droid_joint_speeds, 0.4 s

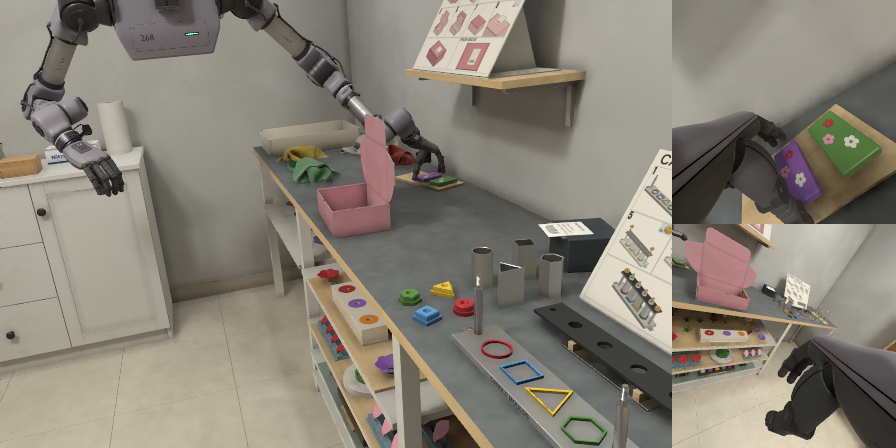R joints -37 29 138 43 -55 -17, 281 -234 973, 3 19 -98, 81 57 14, 47, tips 15 16 124, 23 77 125, 5 78 125, -14 78 122, -35 78 109. L joints -21 46 64 10 -57 103, 181 745 830, -8 1 -100, 17 -98 -2, 96, tips 15 11 124, 26 -104 125, 5 -105 125, -11 -40 66, -27 -38 59. Torso joints 598. Base. Camera 1798 -161 1318, -89 31 -33, 36 93 -8

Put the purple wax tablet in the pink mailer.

[0.00, 0.00, 0.00, 0.00, 0.00, 0.00, 0.51, 0.000, 0.000, 0.000, 0.000, 0.000, 0.000, 0.000, 0.000, 0.000, 0.000, 0.000, 0.000, 0.000, 0.000, 0.000, 0.02, -0.01, -0.02, -0.01, 0.01, -0.01, 0.00, 0.000, 0.000, 0.000, 0.000, 0.000, 0.000, 0.000, 0.000, 0.000, 0.000, 0.000, 0.000, 0.000, 0.000, 0.000, 0.000, 0.000, 0.000, 0.000]
